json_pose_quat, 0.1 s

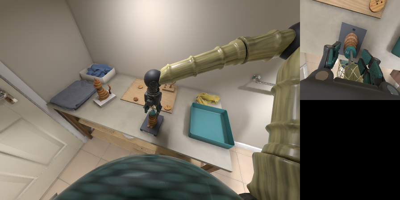R 507 16 165, 0 0 -100, -33 -94 0, 61. Base. Head 4 46. Camera 130 5 657, 69 5 -73, 7 -100 0
{"arm": {"position": [0.507, 0.016, 0.165], "rotation": [0.000, 0.985, -0.170, 0.002], "gripper": 0.061}, "base": [0.000, 0.000, 0.000], "head": [0.071, 0.811]}

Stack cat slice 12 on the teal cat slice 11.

{"arm": {"position": [0.506, 0.015, 0.191], "rotation": [0.001, 0.985, -0.170, 0.002]}}
